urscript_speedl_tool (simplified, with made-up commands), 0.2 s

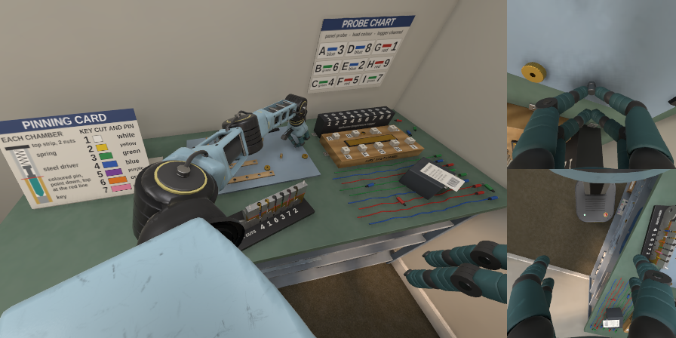R 218 212 -1, 0 100 0, -51 0 86, 112, tips 19 -66 131, 19 66 131, -19 66 131, -19 -66 131. L 209 540 679, 26 94 23, -66 0 75, 6, tips 18 11 130, 19 -11 131, -19 -6 129, -19 6 129. Base. Head 59 47. Camera 578, 0 73 68, 100 0 0

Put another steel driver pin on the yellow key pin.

right: speedl(in_tool([0.000, 0.000, 0.000, 0.00, 0.00, 0.00]), a=5)
right: rq_move(0)
right: set_thumb([0.000, 0.000, 0.000])
right: set_index([0.000, 0.000, 0.000])
right: set_middle([0.000, 0.000, 0.000])
right: set_ring([0.000, 0.000, 0.000])
left: speedl(in_tool([0.000, 0.000, 0.000, 0.00, 0.00, 0.00]), a=5)
left: rq_move(255)
left: set_thumb([0.000, 0.000, 0.000])
left: set_index([0.000, -0.010, 0.006])
left: set_middle([0.000, -0.010, 0.003])
left: set_ring([0.000, 0.012, 0.005])
set_base([0.000, 0.000, 0.00])
set_head([0.00, 0.00])
